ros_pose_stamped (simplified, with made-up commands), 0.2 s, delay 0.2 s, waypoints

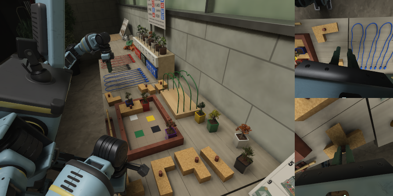R 342 -370 53, -2 0 -100, -26 -96 0, 13. L 407 375 190, 0 -1 -100, 26 96 -1, 23. Base. Camera 385 -657 601, 21 80 -56, 95 -30 -8
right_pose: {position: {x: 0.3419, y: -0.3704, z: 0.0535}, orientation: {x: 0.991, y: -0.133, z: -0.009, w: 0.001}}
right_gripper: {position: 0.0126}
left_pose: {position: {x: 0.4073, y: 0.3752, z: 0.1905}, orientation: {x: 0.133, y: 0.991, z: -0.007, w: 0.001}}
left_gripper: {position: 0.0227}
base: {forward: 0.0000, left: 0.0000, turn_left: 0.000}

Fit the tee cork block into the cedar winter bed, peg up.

right_pose: {position: {x: 0.3432, y: -0.3687, z: 0.0725}, orientation: {x: 0.992, y: -0.127, z: -0.010, w: 0.000}}
right_gripper: {position: 0.0000}
left_pose: {position: {x: 0.4071, y: 0.3749, z: 0.1904}, orientation: {x: 0.133, y: 0.991, z: -0.007, w: 0.001}}
base: {forward: 0.0000, left: -0.0003, turn_left: 0.000}
